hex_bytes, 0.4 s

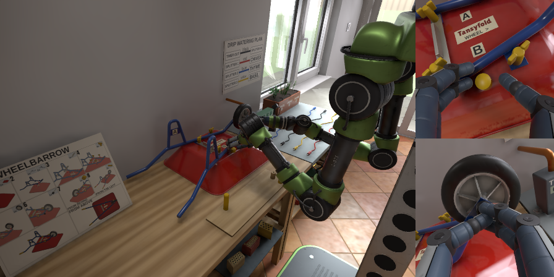R 229 553 1213, -71 21 67, 70 34 63, 0, tips 0 2 139, 12 2 144, -12 1 144. L 126 610 1037, -45 71 54, 88 26 39, 33, tips 0 27 145, 12 -22 146, -12 -23 147. Base. Camera 730, 0 48 88, 100 -1 0

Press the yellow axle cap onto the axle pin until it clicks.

8017FE7FB800800800FFF80075D85080088584580089283F7E38177D89D1D8C7BAB4680080080080080080080080E800800800800
